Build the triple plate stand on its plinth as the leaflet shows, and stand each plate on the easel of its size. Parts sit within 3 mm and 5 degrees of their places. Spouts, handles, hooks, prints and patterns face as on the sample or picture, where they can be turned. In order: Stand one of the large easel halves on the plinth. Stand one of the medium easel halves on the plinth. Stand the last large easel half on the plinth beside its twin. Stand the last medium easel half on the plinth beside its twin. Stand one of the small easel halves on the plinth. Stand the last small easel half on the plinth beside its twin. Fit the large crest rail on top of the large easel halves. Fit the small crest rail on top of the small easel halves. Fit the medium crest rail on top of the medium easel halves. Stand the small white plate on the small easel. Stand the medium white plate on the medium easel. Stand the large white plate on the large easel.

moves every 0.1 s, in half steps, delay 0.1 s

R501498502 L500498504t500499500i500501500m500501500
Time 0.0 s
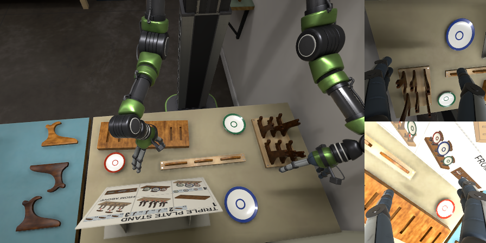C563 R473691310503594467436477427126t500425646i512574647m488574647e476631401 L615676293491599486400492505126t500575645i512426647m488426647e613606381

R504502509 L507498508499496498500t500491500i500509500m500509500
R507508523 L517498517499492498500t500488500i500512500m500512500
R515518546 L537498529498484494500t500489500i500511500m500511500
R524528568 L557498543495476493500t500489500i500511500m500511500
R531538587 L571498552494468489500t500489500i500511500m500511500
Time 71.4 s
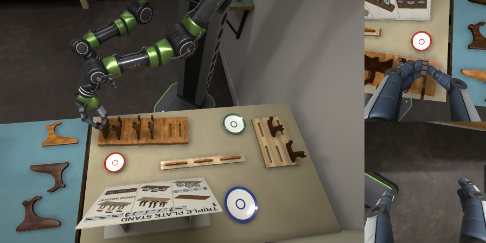C563 R395719414482594472404477482126t500425646i512574647m488574647e451654485 L417687341514587453401510489003t500510644i512490646m488490646e503634409

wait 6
L504498500
hold
hold
L505500502
L504502505
hold
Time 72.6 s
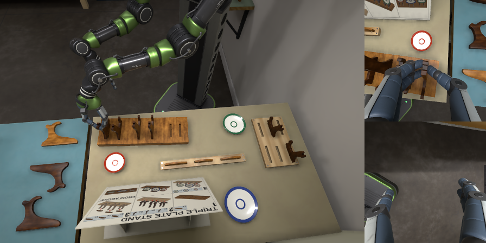C563 R395719414482594472404477482126t500425646i512574647m488574647e451654485 L417688341514587453401510489003t500510645i512490646m488490646e503634409

L503500503
L503502501
L503504501
L503506501
L503506501
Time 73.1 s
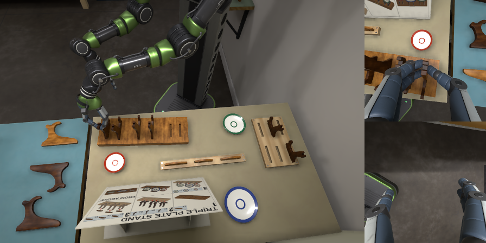C563 R395719414482594472404477482126t500425646i512574647m488574647e451654485 L417689341514587453401510489003t500510645i512490646m488490646e504634410

L503506503
L503506503
hold
hold
hold
hold
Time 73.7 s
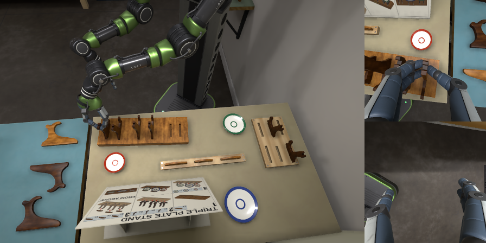C563 R395719414482594472404477482126t500425646i512574647m488574647e451654485 L417690341514587453401510489003t500510645i512490646m488490646e503634410

L504510505503500501500
L504516505506500500500
L507526506
L508536505
L511544506
L512548508t500471481i500524487m500524487
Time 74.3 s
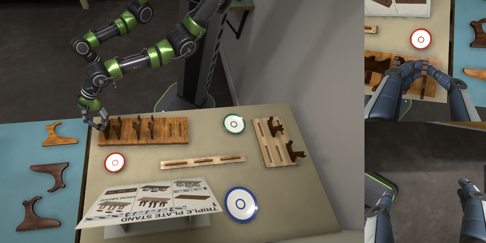C563 R395718414482594472404477482126t500425646i512574647m488574647e451654485 L417690341513588454401510490003t500510645i512490646m488490646e503634409

L512548510
L512546510
L506516504t500473484
L508510503
L505508502
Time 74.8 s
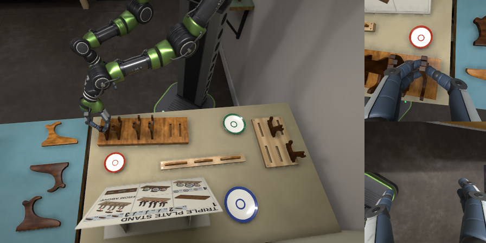C563 R395718414482594472404477482126t500425646i512574647m488574647e451654485 L417694341513588454401510490002t500508643i512488647m488489646e503634409

L505508502
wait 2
L503516514
L502524523
L504534526
L507542525
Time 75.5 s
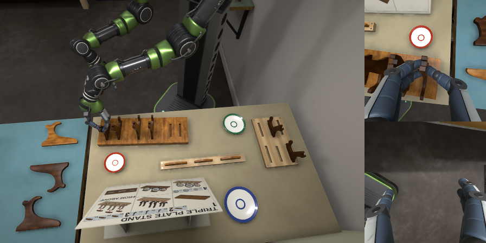C563 R395718414482594472404477482126t500425646i512574647m488574647e451654485 L417694342514588454401510490002t500508643i512488647m488489646e503634409

L510548522
L513548517
L508530510
L507518506
L507516506
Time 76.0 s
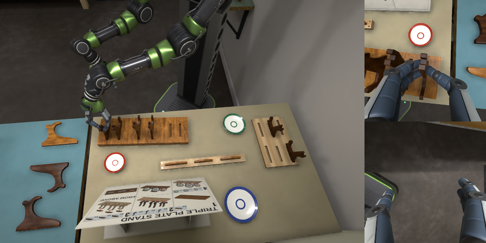C563 R395718414482594472404477482126t500425646i512574647m488574647e451654485 L417696343513588454401509490002t500508643i512488647m488488646e503634410

hold
L507516508
L507516508
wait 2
L503516507
L501516508
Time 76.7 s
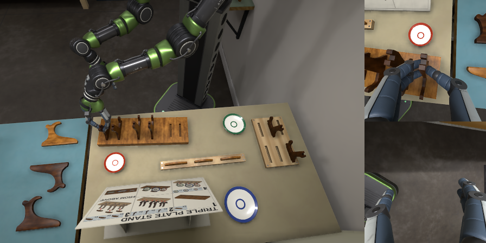C563 R395718414482594472404477482126t500425646i512574647m488574647e451654485 L417696343513588454401510490002t500508643i512488647m488488646e503634410

hold
hold
hold
L501516508
L500516506
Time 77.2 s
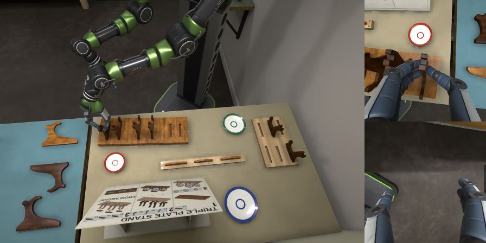C563 R395718414482594472404477482126t500425646i512574647m488574647e451654485 L416696343514588454401510490002t500508643i512488647m488488646e502634409

hold
hold
L503516507
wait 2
L505516507
L507516508
hold
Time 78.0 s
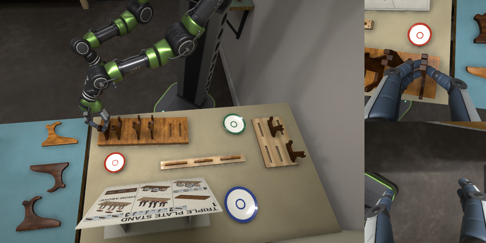C563 R395718414482594472404477482126t500425646i512574647m488574647e451654485 L416696343514588455401510490002t500508643i512488647m488488646e501633409

hold
hold
L508506503t500480489i500520491m500520491
L506500500t500493497i500507498m500507498
L506498500t500501500i500499500m500499500
Lt500502500i500498500m500498500
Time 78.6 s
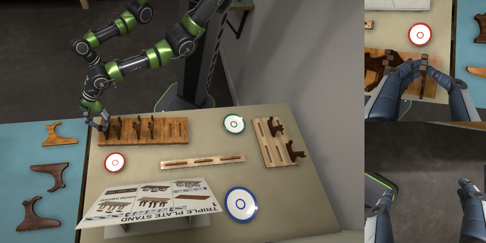C563 R395718414482594472404477482126t500425646i512574647m488574647e451654485 L416696343514588455401510490004t500509643i512488647m488487647e502633409

Lt500503500i500497500m500497500
Lt500503500i500496500m500496500
Lt500508501i500495500m500495500
Lt500507502
Lt500506502
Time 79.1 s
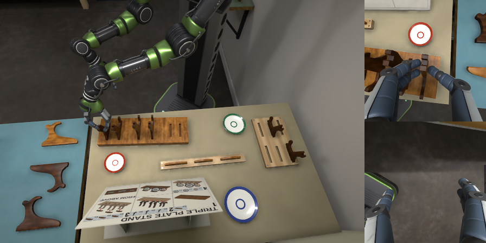C563 R395718414482594472404477482126t500425646i512574647m488574647e451654485 L416696343514588455401510490016t500515644i512482647m488482647e502634409

L503496501
L503480501
L503458501t500501500
L506422500
L515394499
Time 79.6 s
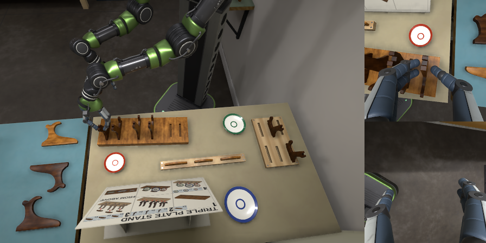C563 R395719414482594472404477482126t500425646i512574647m488574647e451654485 L416692343514588455401510490022t500520645i512481647m488481647e503634409

L531370497500498500500
L554360495
L584368491
L615388488
L642422486500498500500
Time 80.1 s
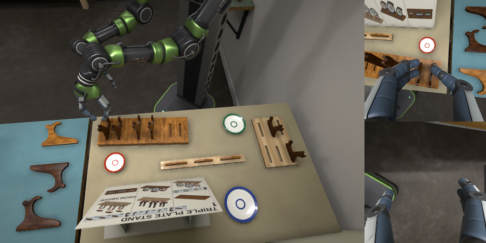C563 R395719414482594472404477482126t500425646i512574647m488574647e451654485 L425668342514588455401510489022t500520645i512481647m488480647e507637410

L658452483
L666484482
L668506481
L669526483499498498500
L667536483
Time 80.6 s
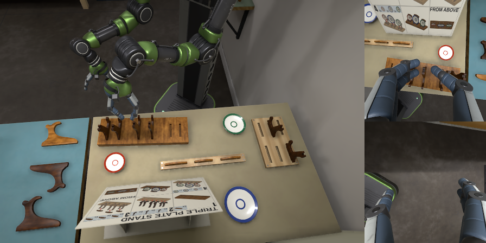C563 R395718414482594472404477482126t500425646i512574647m488574647e451654485 L456661338513589455401509489022t500520645i512481647m488480647e524646413

L667540483499496498500
L666538482
L666532482
L666528482500498500500
L667522483
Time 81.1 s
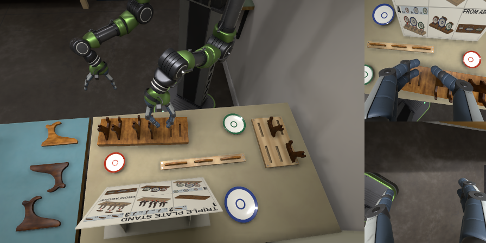C563 R395718414482594472404477482126t500425646i512574647m488574647e451654485 L489668334514588455401509487022t500520645i512481647m488480647e544653423

L667518483
L667512483
L667508483499498498500
L667502483
L669498483
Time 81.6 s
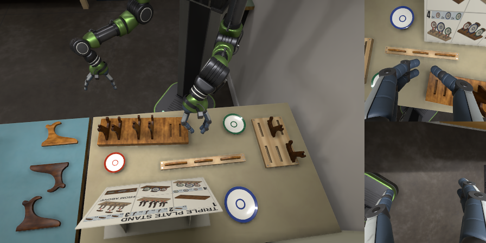C563 R395718414482594472404477482126t500425646i512574647m488574647e451654485 L519671331514589456401509487022t500520645i512481647m488480647e554654433

L668492481499498498500
L668488481
L667484483
L667478483499498498500
L667474483
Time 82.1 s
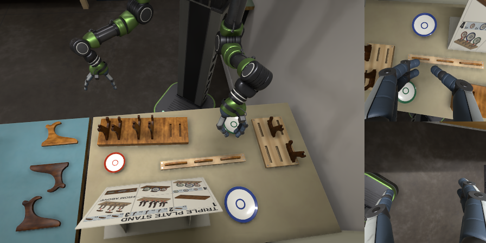C563 R395718414482594472404477482126t500425646i512574647m488574647e451654485 L552670327514588455401509486022t500520645i512481647m488480647e555654433

L667472483
L666472482
L666476482
L667482483499496498500
L667492483
